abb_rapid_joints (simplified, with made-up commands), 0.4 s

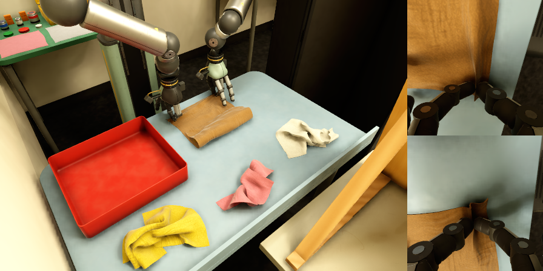R joints 63 15 -116 87 -56 -23 -19, 381 -61 20, -2 0 -100, -100 0 2, 0, tips 0 -11 145, 23 80 144, 0 5 147, -23 84 142. L joints 45 37 -92 98 -61 -39 143, 360 161 20, 2 0 -100, -100 -5 -2, 0, tips 0 10 145, 23 -81 144, 0 -7 147, -23 -79 145. Torso joints 914. Base. Camera 1103 -440 714, -58 41 -70, 60 80 -2
T_ROB_R: MoveAbsJ [63.3,15.4,-115.9,87.4,-56.1,-23.5,-19.4], v10, fine, tool0;
T_ROB_R: g_MoveTo 0.0;
T_ROB_R: Set_thumb [0.0,-10.6,145.2];
T_ROB_R: Set_index [23.0,80.0,144.2];
T_ROB_R: Set_middle [0.0,5.5,146.9];
T_ROB_R: Set_ring [-23.0,84.0,142.3];
T_ROB_L: MoveAbsJ [45.3,37.1,-92.2,97.6,-60.6,-39.1,143.3], v10, fine, tool0;
T_ROB_L: g_MoveTo 0.0;
T_ROB_L: Set_thumb [0.0,9.8,145.1];
T_ROB_L: Set_index [23.0,-81.4,143.8];
T_ROB_L: Set_middle [0.0,-7.2,147.2];
T_ROB_L: Set_ring [-23.0,-78.9,144.6];
Set_torso [914.2];
Set_base [0.0,0.0,0.0];

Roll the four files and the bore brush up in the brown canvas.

T_ROB_R: MoveAbsJ [63.3,16.0,-115.8,90.0,-56.9,-24.8,-17.7], v40, fine, tool0;
T_ROB_R: Set_thumb [0.0,6.3,137.3];
T_ROB_R: Set_index [23.0,77.9,145.1];
T_ROB_R: Set_middle [0.0,-18.2,134.1];
T_ROB_R: Set_ring [-23.0,78.3,145.1];
T_ROB_L: MoveAbsJ [44.9,37.8,-92.3,99.8,-61.3,-40.2,144.3], v30, fine, tool0;
T_ROB_L: Set_thumb [0.0,-6.2,137.1];
T_ROB_L: Set_index [23.0,-79.7,144.7];
T_ROB_L: Set_middle [0.0,17.7,134.3];
T_ROB_L: Set_ring [-23.0,-78.7,144.8];
Set_base [-0.2,0.0,0.0];
